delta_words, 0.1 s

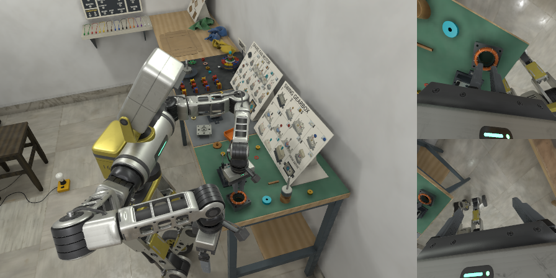R -27 763 406, 0 100 0, -27 0 -96, 110. L 72 955 757, 0 100 0, -89 0 -46, 18. Base. Camera 1055, -3 67 74, 100 5 0

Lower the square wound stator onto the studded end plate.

R right 0 L down 4 tipaway 0 B500500500
